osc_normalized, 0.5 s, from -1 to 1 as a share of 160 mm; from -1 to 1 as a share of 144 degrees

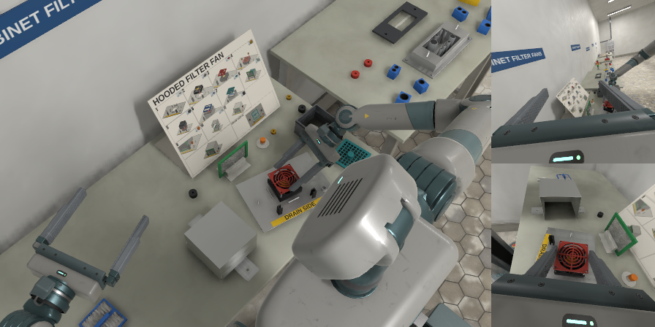R 421 -335 72, 23 73 -64, 96 -30 0, 79. L 478 153 478, 37 -93 -7, -93 -36 -9, 128. Camera 16 247 1273, 37 -37 -85, -72 -70 -1

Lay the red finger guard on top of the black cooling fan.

[-0.012, -0.001, -0.042, 0.004, 0.000, -0.005, -0.12, 0.000, 0.000, 0.000, 0.000, 0.000, 0.000, -1.00]
